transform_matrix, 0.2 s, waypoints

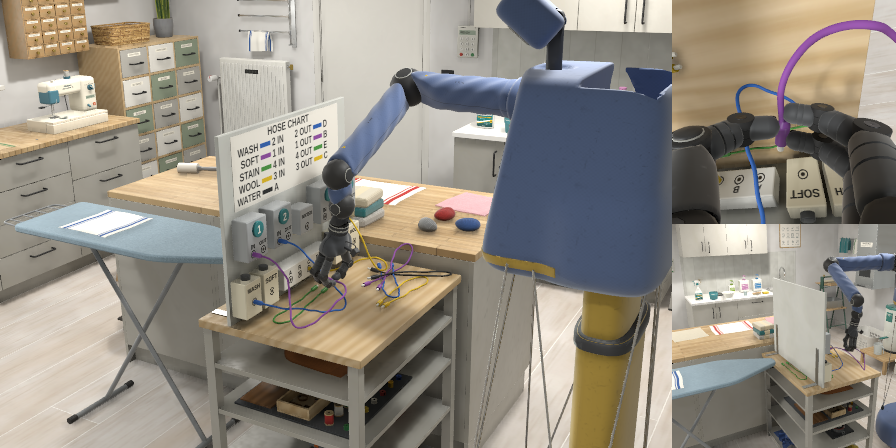R 713 -24 153, 20 -6 -98, 25 97 -1, 4, tips 0 -16 158, 15 8 161, -15 13 160. Base. Camera -516 1993 1134, 49 -81 -32, -86 -51 -2
matrix: -0.946 0.253 0.204 0.713 0.245 0.968 -0.062 -0.024 -0.213 -0.009 -0.977 0.153; gripper: 0.004; thumb: 0.000 -0.016 0.158; index: 0.015 0.008 0.161; middle: -0.015 0.013 0.160
base: 0.000 0.000 0.000

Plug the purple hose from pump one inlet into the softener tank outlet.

matrix: -0.978 0.072 0.194 0.808 0.071 0.997 -0.014 -0.016 -0.194 0.000 -0.981 0.134; gripper: 0.000; thumb: 0.000 -0.006 0.153; index: 0.015 -0.002 0.155; middle: -0.015 0.004 0.156
